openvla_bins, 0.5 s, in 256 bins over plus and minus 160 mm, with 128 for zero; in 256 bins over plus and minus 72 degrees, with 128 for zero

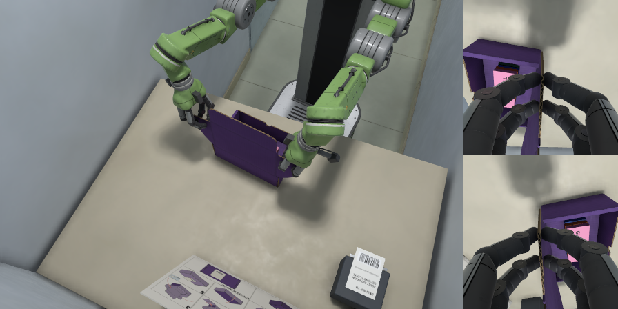R -92 -101 1063, 24 59 77, 66 -68 31, 0, tips 18 -7 147, 18 8 146, -18 9 147, -18 -6 146. L 159 25 976, -15 38 91, -38 83 -41, 0, tips 19 8 147, 18 -7 146, -18 -8 147, -18 7 147. Base. Camera 1080, -7 -46 -88

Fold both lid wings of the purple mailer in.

141 120 131 131 152 174 0 128 131 126 128 123 125 128 123 125 128 132 125 130 114 135 124 103 81 0 128 126 127 128 130 127 128 131 126 128 125 126 128 128 128
